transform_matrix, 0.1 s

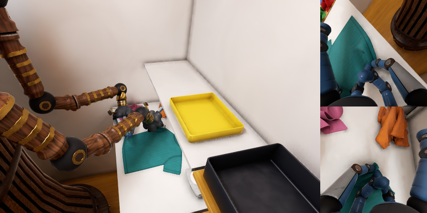R 715 155 819, 50 41 -77, 63 -77 0, 2, tips 0 -11 179, 140 0 161, 0 11 179, 26 0 113. L 497 139 818, -6 -64 -76, -100 10 0, 1, tips 0 4 175, 139 0 161, 2 -17 181, 26 0 113. Camera 395 -660 1615, 30 75 -59, 94 -35 3
right matrix: 0.592 0.633 0.498 0.715 0.486 -0.774 0.407 0.155 0.643 0.001 -0.766 0.819; gripper: 0.002; thumb: 0.000 -0.011 0.179; index: 0.140 0.000 0.161; middle: 0.000 0.011 0.179; ring: 0.026 0.000 0.113
left matrix: -0.075 -0.995 -0.061 0.497 -0.761 0.096 -0.641 0.139 0.644 -0.002 -0.765 0.818; gripper: 0.001; thumb: 0.000 0.004 0.175; index: 0.139 0.000 0.161; middle: 0.002 -0.017 0.181; ring: 0.026 0.000 0.113

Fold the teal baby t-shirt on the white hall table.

right matrix: 0.592 0.633 0.498 0.715 0.486 -0.774 0.406 0.155 0.643 0.002 -0.766 0.818; gripper: 0.000; thumb: 0.000 -0.004 0.175; index: 0.140 0.000 0.160; middle: 0.000 0.005 0.176; ring: 0.026 0.000 0.114
left matrix: -0.073 -0.995 -0.066 0.496 -0.763 0.098 -0.639 0.138 0.643 0.004 -0.766 0.816; gripper: 0.000; thumb: 0.000 0.003 0.174; index: 0.140 0.000 0.160; middle: -0.005 -0.010 0.178; ring: 0.025 0.000 0.113
